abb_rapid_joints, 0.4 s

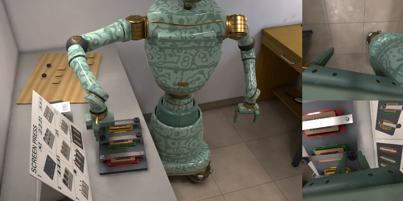R joints 105 57 -109 86 119 -88 42, 541 -379 861, 1 0 -100, 22 -98 0, 33. L joints -41 27 5 98 43 -55 13, 83 406 528, 1 0 -100, 0 -100 0, 110. Torso joints 264. Base. Camera 1432 -195 1744, -79 2 -61, 2 100 0
T_ROB_R: MoveAbsJ [104.5,56.6,-109.0,86.0,119.0,-87.9,41.6], vmax, fine, tool0;
T_ROB_R: g_MoveTo 32.5;
T_ROB_L: MoveAbsJ [-41.2,27.2,5.3,97.7,43.1,-54.7,13.0], vmax, fine, tool0;
T_ROB_L: g_MoveTo 110.0;
Set_torso [264.5];
Set_base [0.0,0.0,0.0];

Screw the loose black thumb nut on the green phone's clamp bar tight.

T_ROB_R: MoveAbsJ [99.6,57.1,-102.1,85.3,117.9,-91.5,-9.6], vmax, fine, tool0;
T_ROB_L: MoveAbsJ [-41.0,27.1,5.2,97.4,43.1,-54.7,12.8], vmax, fine, tool0;
Set_torso [265.6];
Set_base [0.0,0.1,0.0];
